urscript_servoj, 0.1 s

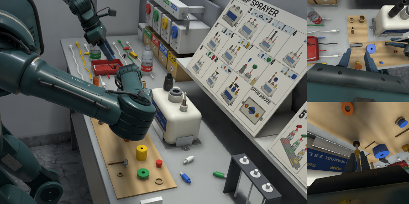R joints 69 28 -93 103 -127 56 31, 459 10 65, 31 38 -87, -79 61 -1, 16. L joints 112 68 -122 136 62 -59 -122, 413 224 187, 48 -14 -87, -30 -95 -1, 40. Torso joints 409. Base. Camera 119 -933 689, 33 80 -50, 94 -35 7
servoj([1.1985, 0.4823, -1.6210, 1.8053, -2.2145, 0.9845, 0.5438]) # right
rq_move(218) # right
servoj([1.9614, 1.1911, -2.1274, 2.3724, 1.0757, -1.0258, -2.1222]) # left
rq_move(161) # left
set_torso([0.409])
set_base([0.000, 0.000, 0.0000])

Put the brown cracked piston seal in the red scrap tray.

servoj([1.2692, 0.4961, -1.5706, 1.8622, -2.1300, 1.0621, 0.5398]) # right
rq_move(228) # right
